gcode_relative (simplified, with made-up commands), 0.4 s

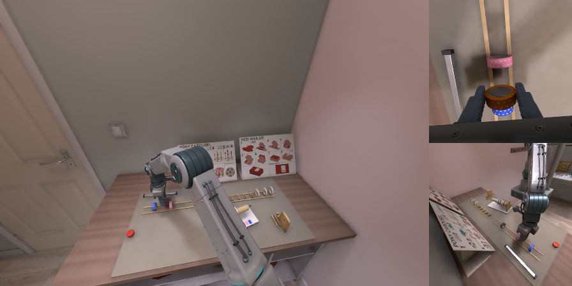R 576 315 83, 0 0 -100, -100 2 0, 43. Base. Camera 12 134 739, 85 -16 -50, -18 -98 0

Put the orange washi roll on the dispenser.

G91 G1 X-17.8 Y-73.0 Z33.5 A-0.5 B-0.1 C2.3 S41.4
